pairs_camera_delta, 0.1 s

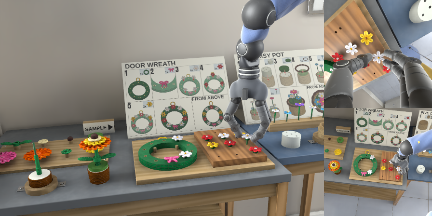R 266 79 924, 6 95 30, 88 9 -47, 28, tips 0 -26 176, 15 25 178, -15 25 178. Camera 442, -5 -95 -30

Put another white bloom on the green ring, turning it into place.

position x=-9 y=-17 z=-4 rotation rx=+0.1 ry=-2.4 rz=-0.7 grip=-15 thumb thumb_x=+0 thumb_y=+13 thumb_z=-4 index index_x=+0 index_y=-9 index_z=-3 middle middle_x=+0 middle_y=-12 middle_z=-3
